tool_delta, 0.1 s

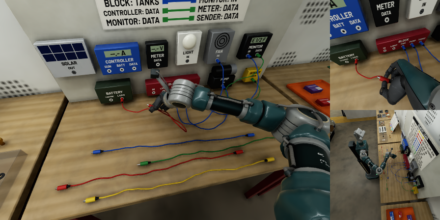R -59 431 438, -66 75 0, 28 23 93, 1, tips 17 35 106, 18 57 108, 7 44 63, -10 43 57, -22 41 51. Base. Head -12 45. Camera 521, 0 71 71, 100 0 0

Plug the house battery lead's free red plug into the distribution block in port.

R498517503492503516499t503518489i504482487m500500500r500500500l500500500
